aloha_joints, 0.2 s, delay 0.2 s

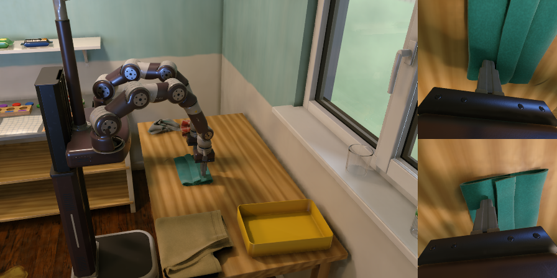R joints -14 56 25 73 1 27 -77, 482 -79 39, -4 0 -100, -100 0 4, 0. L joints -13 58 21 77 1 25 102, 480 91 37, -4 0 -100, -100 0 4, 0. Torso joints 743. Base. Camera 145 -1558 1074, 21 85 -49, 97 -23 1
[-0.226, 1.011, 0.372, 1.350, 0.013, 0.443, 1.785, 0.00, -0.250, 0.983, 0.436, 1.283, 0.025, 0.473, -1.341, 0.00, 0.743, 0.000, 0.000, 0.000]

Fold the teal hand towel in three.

[-0.227, 1.019, 0.373, 1.344, 0.013, 0.437, 1.785, 0.00, -0.250, 0.992, 0.436, 1.275, 0.026, 0.469, -1.341, 0.00, 0.743, 0.000, 0.000, 0.000]
